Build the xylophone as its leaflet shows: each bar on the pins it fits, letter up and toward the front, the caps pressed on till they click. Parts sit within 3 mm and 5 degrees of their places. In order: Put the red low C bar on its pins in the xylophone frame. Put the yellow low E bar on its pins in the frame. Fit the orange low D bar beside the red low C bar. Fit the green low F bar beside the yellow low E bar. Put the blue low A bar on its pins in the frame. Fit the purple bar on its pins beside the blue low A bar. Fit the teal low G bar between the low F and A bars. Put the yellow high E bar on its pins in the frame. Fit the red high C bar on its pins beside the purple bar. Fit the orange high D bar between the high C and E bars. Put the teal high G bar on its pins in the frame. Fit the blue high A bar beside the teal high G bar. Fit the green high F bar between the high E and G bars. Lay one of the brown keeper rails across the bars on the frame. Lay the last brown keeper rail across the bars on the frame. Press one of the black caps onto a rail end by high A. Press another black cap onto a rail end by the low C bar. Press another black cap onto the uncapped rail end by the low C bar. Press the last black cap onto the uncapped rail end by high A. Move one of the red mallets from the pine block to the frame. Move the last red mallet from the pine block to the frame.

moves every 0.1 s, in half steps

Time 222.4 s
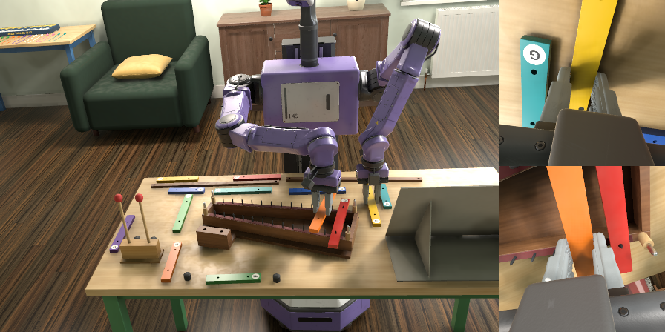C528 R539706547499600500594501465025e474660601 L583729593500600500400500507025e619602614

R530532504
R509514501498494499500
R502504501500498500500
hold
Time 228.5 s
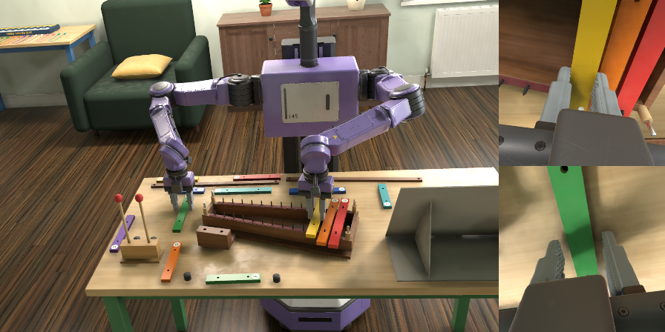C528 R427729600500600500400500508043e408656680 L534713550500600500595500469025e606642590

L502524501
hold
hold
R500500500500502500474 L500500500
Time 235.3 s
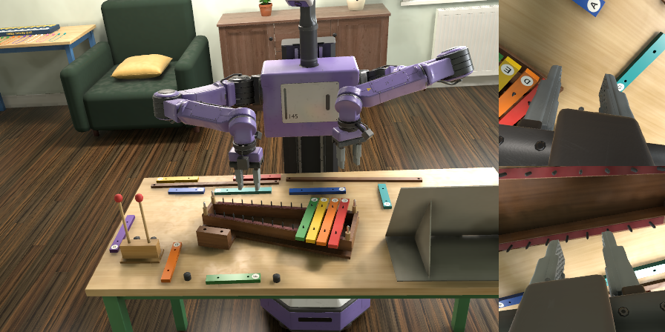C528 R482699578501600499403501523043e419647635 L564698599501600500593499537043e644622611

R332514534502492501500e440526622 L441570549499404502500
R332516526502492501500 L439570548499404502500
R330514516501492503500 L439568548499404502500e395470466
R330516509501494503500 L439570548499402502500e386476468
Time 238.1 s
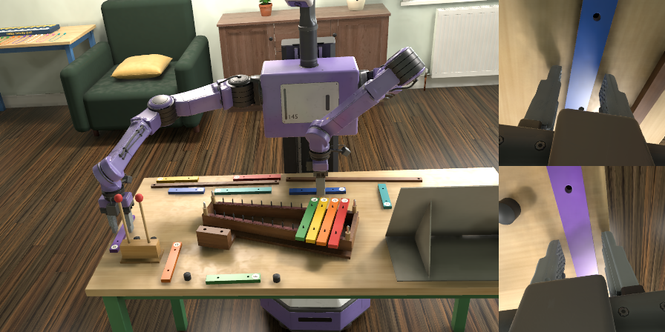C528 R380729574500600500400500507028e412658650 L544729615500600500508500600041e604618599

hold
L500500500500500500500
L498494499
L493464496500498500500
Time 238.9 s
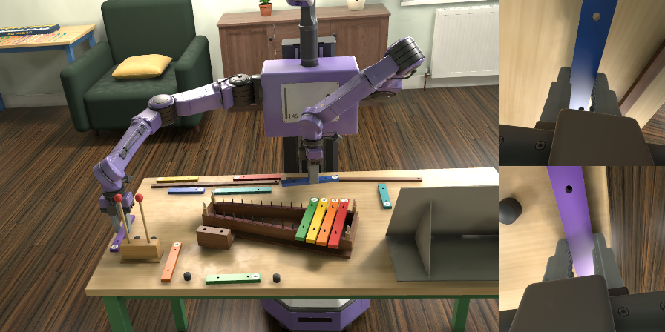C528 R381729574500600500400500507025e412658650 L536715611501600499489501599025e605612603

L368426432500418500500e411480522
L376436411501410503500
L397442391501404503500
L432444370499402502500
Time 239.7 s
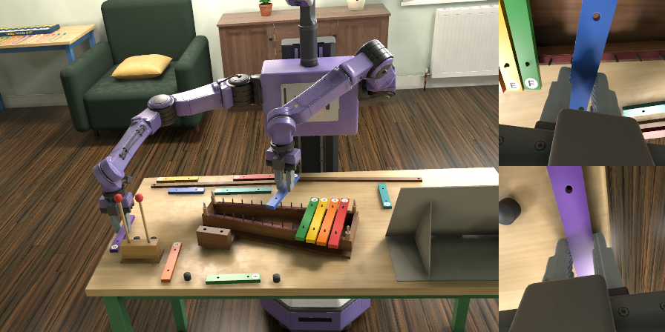C528 R380729574500600500400500507025e412658650 L513700571501600501409500541025e583613605

L505566431497464501500
L505558468497484501500
hold
hold
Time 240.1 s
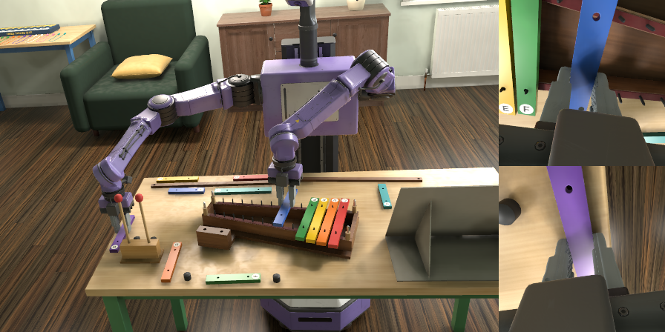C528 R380729574500600500400500507025e412658650 L513709565500600500405500531025e580619603

hold
hold
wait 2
L502510501
L502520501
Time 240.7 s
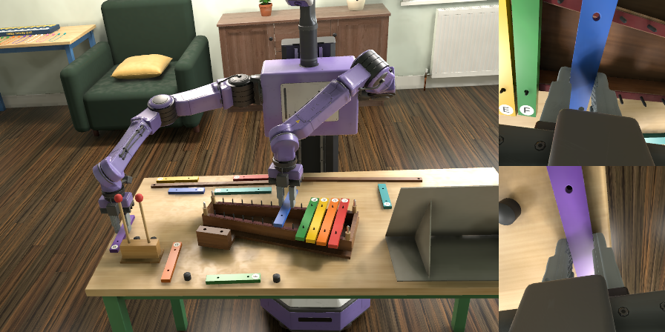C528 R380729574500600500400500507025e412658650 L513709565500600500405500531025e580619602

L502536501
L502544501
L502536501
hold
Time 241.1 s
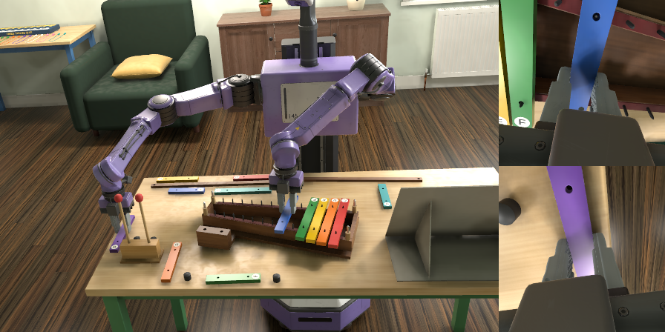C528 R380729574500600500400500507025e412658650 L513715565500600500405500531025e579622601

hold
hold
L500500500
hold
L500500500500500500513
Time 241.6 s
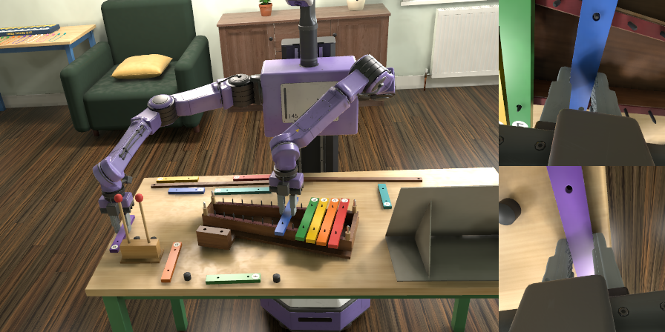C528 R380729574500600500400500507025e412658650 L513716565500600500405500531025e578622601

hold
hold
hold
R502482501 L508484498
R502450501 L519456495
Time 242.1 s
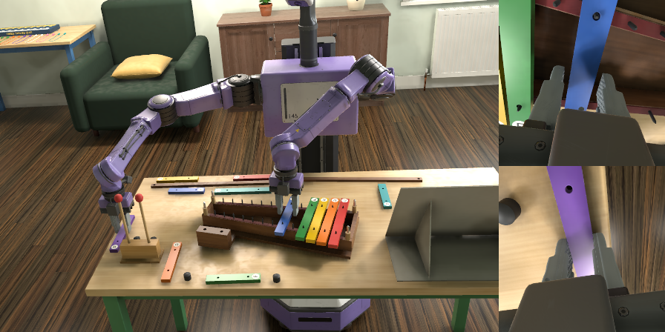C528 R380729574500600500400500507025e412657650 L514716565500600500405500531038e579622601

R509410505500494500500 L550438485e554462504
R522376513500488500500 L593440476e585456501
R544364524500474500500 L631456466e609460499
R572368535502458501500 L652476462e618468500
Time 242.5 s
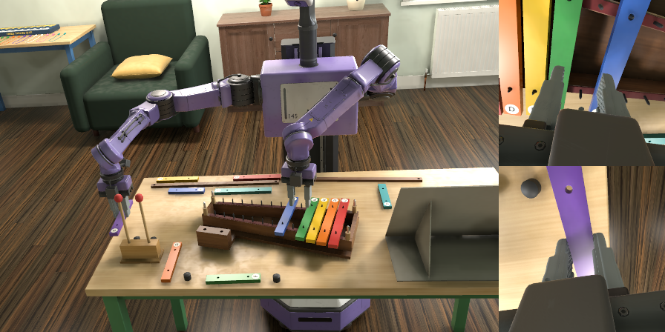C528 R383712575500600499400500501025e410653655 L526707562500600499405500531038e590615602

R596394549502440501500 L659490459e619480503
R617424562503426499500 L659500459e615490505
R630454571503416499500 L648504461e603498510
R639476575503410499500 L625506469
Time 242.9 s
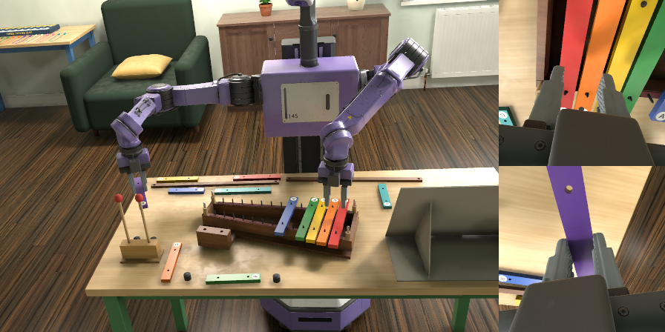C528 R401697584499600499407499464025e408652668 L551706555500600500405500531038e610613602

R645490573503408499500 L588504477
R646496567504406498500 L549502487
R644498554504406498500
R643498540504406498500
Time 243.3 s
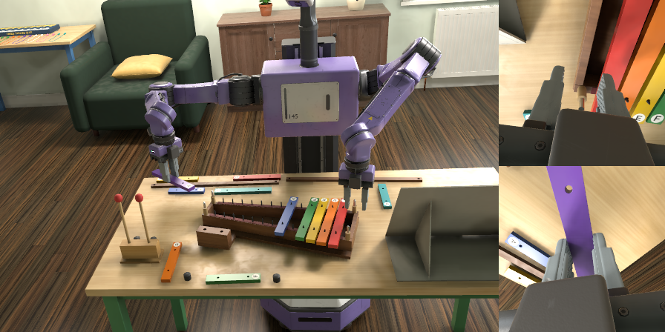C528 R424695595499600499438499422025e408653677 L563706552500600500405500531038e617613603

R644498524501406498500 L500500500500500500500
R644498508501406498500
R642496491501406498500
R641496474501406498500
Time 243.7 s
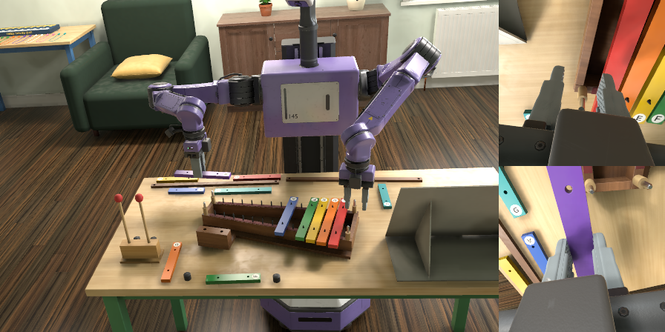C528 R448695597499600500487499401025e408652670 L563706552500600500405500531038e617613604

R639496456501406498500e520486375
R638498439501406498500
R637498425501406498500
R637498413499406497500
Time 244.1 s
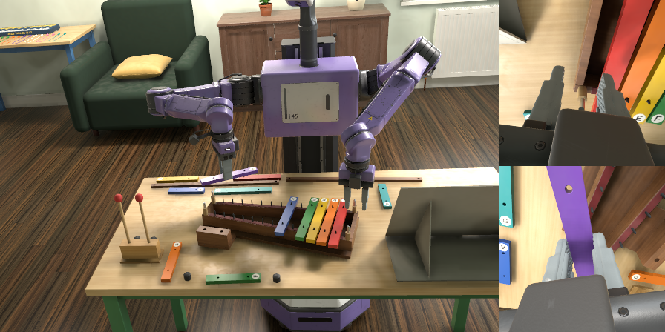C528 R470694588499600501539501408025e413649648 L563706552500600500405500531038e617613604

R634500407499408497500e582504353
R633506404499408497500e592514364
R627524405499412497500e601528376
R620548410498416499500e601544395 Le501502498
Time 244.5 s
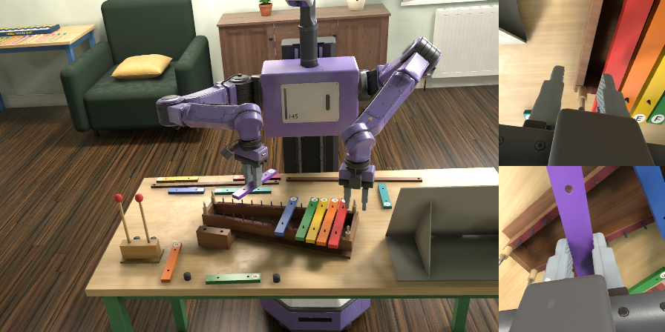C528 R491695573499600501580501440025e427650625 L563706552500600500405500531038e617613604

R598570428498434499500e588556422
R567580453497456498500 L500500500
R535570476497476498500
R515544490
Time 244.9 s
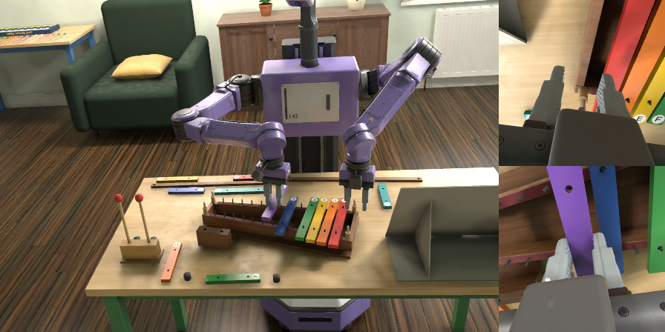C528 R504707563499600500594501467025e438659614 L563706552500600500405500531038e617613603

R504520498
R503506499
hold
hold
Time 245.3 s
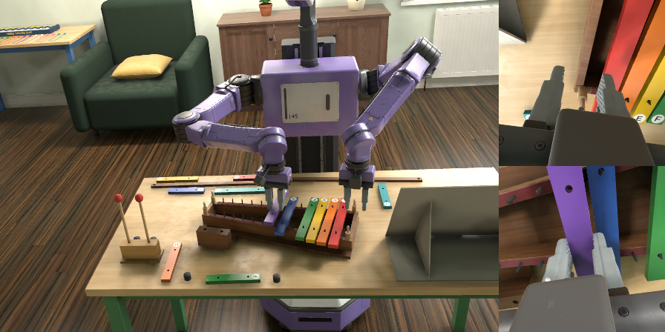C528 R504709563499600499595500469025e439660614 L563706552500600500405500531038e617613603

R499500502501500498500
R499502502503498499500
R499510502
R499522502
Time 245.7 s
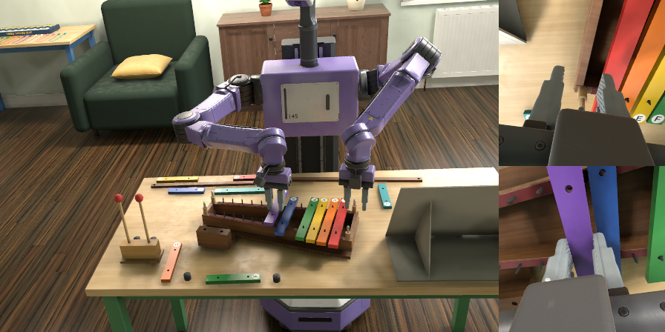C528 R504710563500600501595500469025e439660614 L563706552500600500405500531038e617613603

R499530502
R500532500
R500522500
R500512500
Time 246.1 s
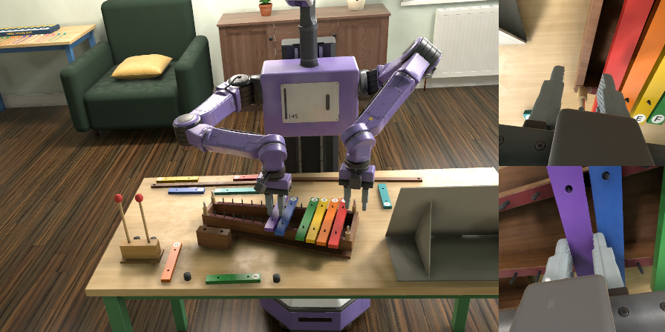C528 R504715563500600501595500469025e439663615 L563706552500600500405500531038e617613603

hold
hold
hold
R500500500501500498513
hold
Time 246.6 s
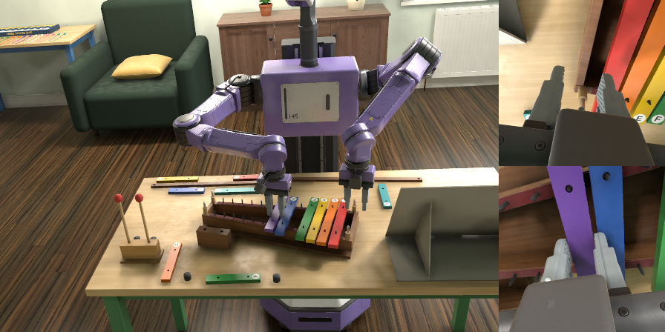C528 R504715563500600501595500470038e439663615 L563706552500600500405500531038e617613603

hold
hold
R498488503e496498502
R496464507e494488503
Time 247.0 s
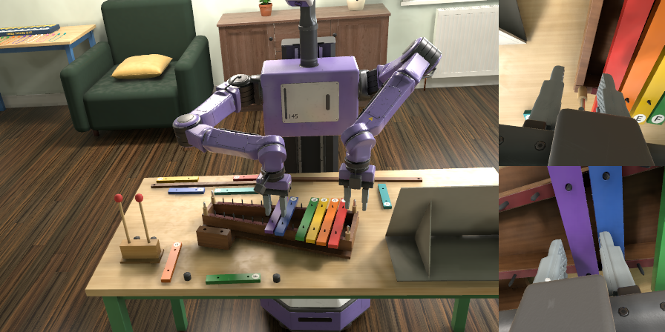C528 R504715563501600501595500469038e438663615 L563706552500600500405500531038e617613603

R488448525e479478513
R474446557497500501500e456474532
R464462577
R463482578
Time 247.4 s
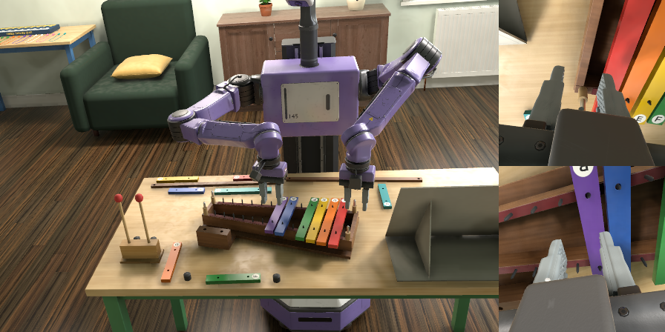C528 R501707570501600500595499469038e433659619 L563706552500600500405500531038e617613603

R473496558
R484502535
hold
hold
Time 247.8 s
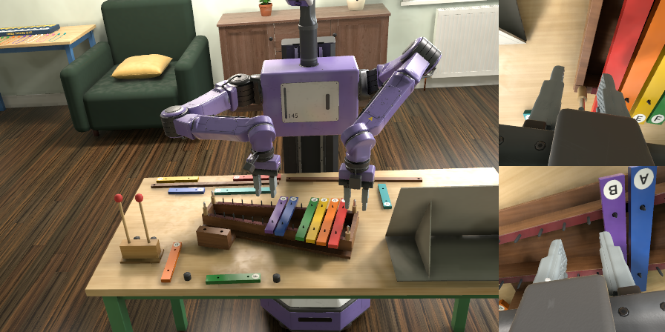C528 R498706577501600500595499469038e428658624 L563706552500600500405500531038e617613603

hold
R500500500
B500500499
B499500492
B497500480
